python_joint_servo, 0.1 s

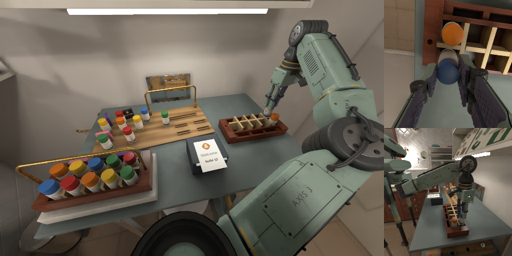R joints 74 108 -76 58 99 -111 -24, 669 -424 116, 0 0 -100, -20 98 0, 28. Torso joints 618. Base. Head -8 43. Camera 238 -11 420, 72 -10 -68, -13 -99 0
arm.servo_j([1.294, 1.891, -1.320, 1.004, 1.720, -1.943, -0.422])
arm.gripper.move(0.028)
torso.move(0.618)
base.move(0.000, 0.000, 0.000)
head.move(-0.134, 0.752)

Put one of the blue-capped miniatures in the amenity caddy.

arm.servo_j([1.312, 1.861, -1.319, 1.048, 1.709, -1.924, -0.403])
arm.gripper.move(0.024)
